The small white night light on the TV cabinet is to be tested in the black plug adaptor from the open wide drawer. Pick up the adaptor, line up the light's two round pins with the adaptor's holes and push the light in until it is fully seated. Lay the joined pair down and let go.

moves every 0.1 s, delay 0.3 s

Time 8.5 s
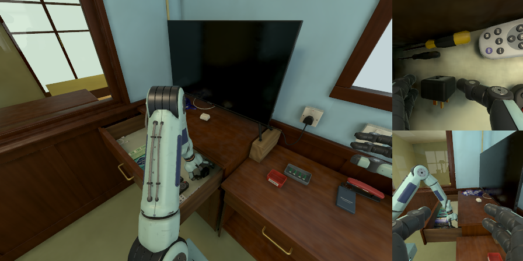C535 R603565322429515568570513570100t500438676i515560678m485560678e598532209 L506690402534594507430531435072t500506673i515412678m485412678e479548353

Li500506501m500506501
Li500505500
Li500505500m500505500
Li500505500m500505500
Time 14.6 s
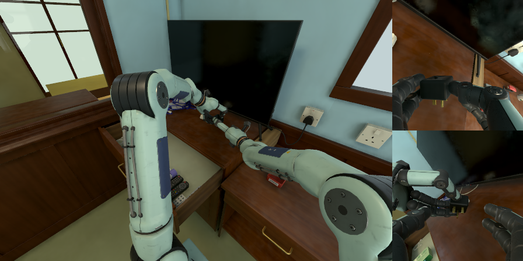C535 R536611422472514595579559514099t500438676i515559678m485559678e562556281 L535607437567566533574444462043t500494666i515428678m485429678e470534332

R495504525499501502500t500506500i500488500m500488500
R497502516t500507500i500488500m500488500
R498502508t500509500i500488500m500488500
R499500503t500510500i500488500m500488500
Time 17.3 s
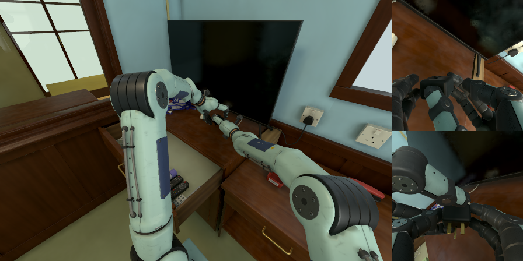C535 R532614438473516595577563511043t500465676i515530678m485530678e561569290 L535607437567566533574445462101t500535676i515412678m485412678e470534331

Lt500524500
Lt500521500
Lt500514500
Lt500511500
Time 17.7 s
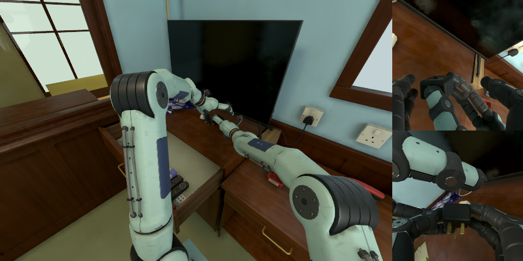C535 R532614438473516595577563511043t500465676i515530678m485530678e561569290 L535607437567566533574444462131t500563677i515409678m485409678e470534331

hold
L499499499
L498498499
L497497499
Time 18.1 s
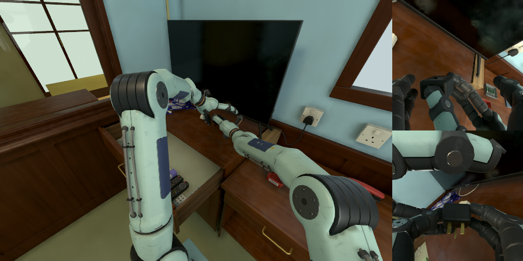C535 R532614438473516595577563511043t500465676i515530678m485530678e561569290 L535607437567566533574444462152t500584677i515409678m485409678e470534331

L493493497
L486486493
L479480491500500501500
L474478493500500502500
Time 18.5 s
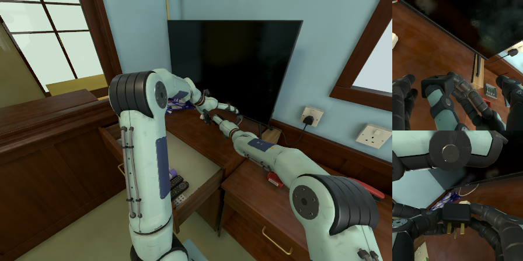C535 R532614438473516595577563511043t500465676i515530678m485530678e561569290 L533606436567566533574445462152t500585677i515409678m485409678e468533330

R501500497500498499500 L472483502501501504500
R502500493501496497500 L471491514503502507500
R503500488503493496500 L474502528504503509500
R503501482504489495500 L476511539505504511500
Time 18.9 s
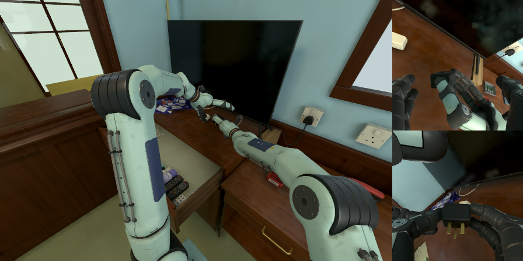C535 R532614438472516595578562512043t500465676i515530678m485530678e562569290 L523598434565568534575447461152t500585677i515409678m485409678e462532326

R504500479504486494500e544500492 L477516544506504513500
R505499477504485493500e549504491 L478517544506504513500
R505498475505484492500e540503491 L480517544506503513500
R504499474505483492500e527500491 L482520544506503513500
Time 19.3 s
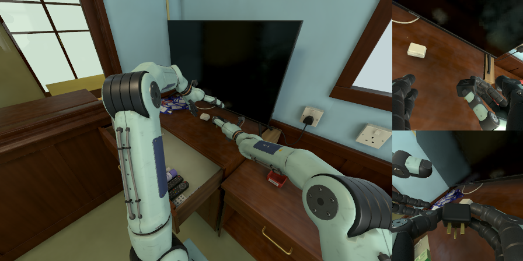C535 R533614432463514592579556523043t500465676i515530678m485530678e573567288 L513600447557574535580460455152t500585677i515409678m485409678e470536336

R503500474505482492500e520499493 L489523541507503512500
R504500474505482492500 L499529537507503511500
R505500474505483492500 L509531532506502511500
R504500474505483492500 L515532526506502510500
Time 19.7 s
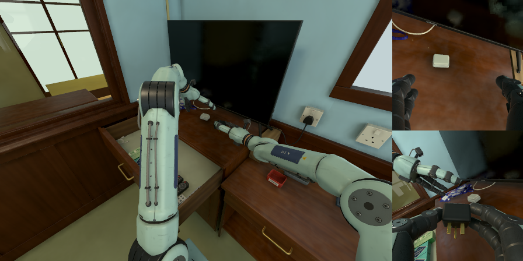C535 R534614421446514583578545544043t500465676i515530678m485530678e586567284 L505609465545581538583479448152t500585677i515409678m485409678e479547352

R504500475505483492500 L515526519505502507500
R504499475505483492500 L512518512504501505500
R504499475505483492500 L507510507
R504499474505482492500 L504503502501500501500
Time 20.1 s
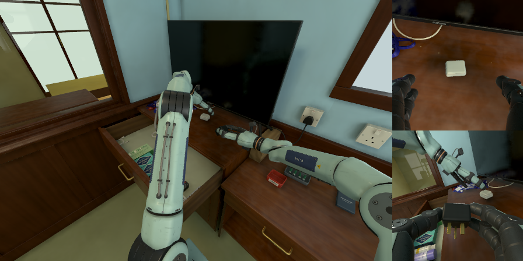C535 R536614409428516567568530567043t500465676i515530678m485530678e591567281 L508623479533584543582497443152t500585677i515409678m485409678e486557361

R503499476504483492500
R503500479504486493500 L500500500i500501500
R503499483503489495500 Li500502500m500501500
R502499489502492497500 Li500502500m500502500
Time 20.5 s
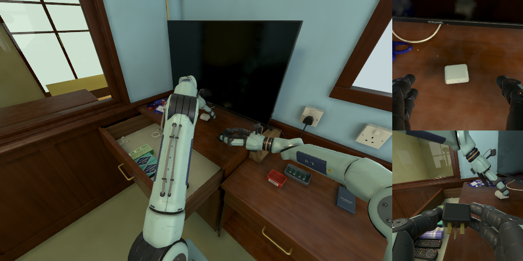C535 R537614398416521550553517583043t500465676i515530678m485530678e593568280 L510626481531584544582500442152t500585677i515409678m485409678e488559362

R501500494501495498500 Li500502500m500502500
R500500497 Li500502500m500502500
Li500503500m500502500
R500499500500499500500 Li500503500m500503500
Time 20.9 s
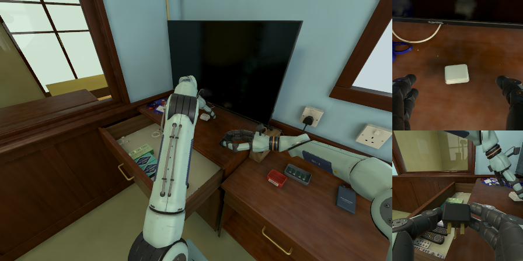C535 R538614393412524541544512589043t500465676i515530678m485530678e594568280 L510626481531584544582500442151t500585677i515412678m485412678e488559362

R500499500 Lm500503500
Li500502500
L500500500t500499500i500502500
L501502502500499500500t500495500i500505500m500504500e505504501
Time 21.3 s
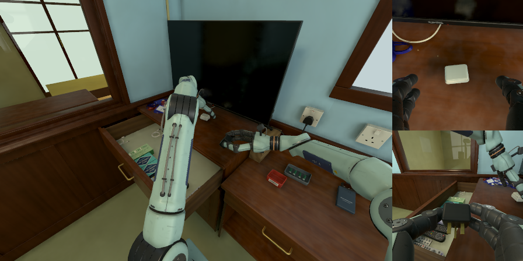C535 R538614392411525539543512590043t500465676i515530678m485530678e594569281 L510626481531584544582500442147t500585677i515416678m485415679e488558362

L503506504500498500500t500492500i500508500m500507500
L505511507500498500500t500490500i500510500m500510500
L505512509500498500500t500492499i500511499m500510499
L505514509500498500500t500494499i500511499m500510499
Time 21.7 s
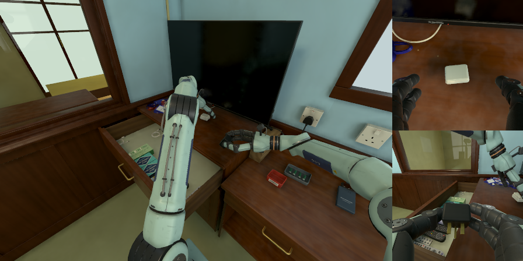C535 R538614392411525539543512590043t500465676i515530678m485530678e594568281 L511627482531584545583500444137t500580677i515421678m485420679e490560362

L505514508t500495500i500511500m500510500
L504513507t500494500i500510500m500510500
L504510506t500493500i500511500m500511500
L503507504t500492500i500511500m500511500
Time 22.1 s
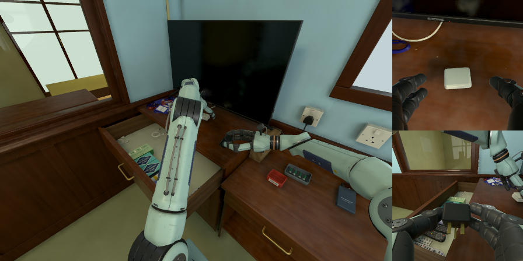C535 R538614392412525539543512589043t500465676i515530678m485530678e594568281 L513632485530584545584500446117t500571677i515434678m485432678e492565366

L501504502t500492500i500506500m500511500
Lt500492500i500505500m500505500
L500500500t500491500i500504500m500505500
Lt500491500
